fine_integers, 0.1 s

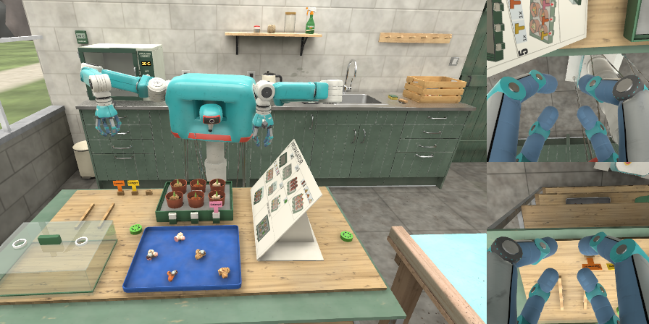R 330 -391 245, -1 0 -100, 58 81 -1, 30, tips 0 -22 123, 22 0 124, 0 22 123, -22 0 123. L 322 276 246, 0 0 -100, 80 -60 0, 30, tips 0 22 123, 22 0 123, 0 -22 123, -22 0 124. Base. Camera 1409 340 692, -89 -11 -45, -14 99 2
32984,-39114,24497,-9558,-29878,88,2981,0,-2166,12285,2166,0,12351,0,2154,12326,-2161,0,12299,32241,27593,24589,-28055,-14089,64,3044,0,2194,12335,2163,0,12341,0,-2190,12324,-2165,0,12359,0,0,0

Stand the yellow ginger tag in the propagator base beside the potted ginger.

32694,-39179,24596,-9571,-29901,69,2966,0,-2175,12284,2176,0,12347,0,2165,12322,-2110,0,12306,31992,27565,24679,-28057,-14086,43,3072,0,2261,12332,2173,0,12337,0,-2199,12320,-2175,0,12355,-473,219,-463
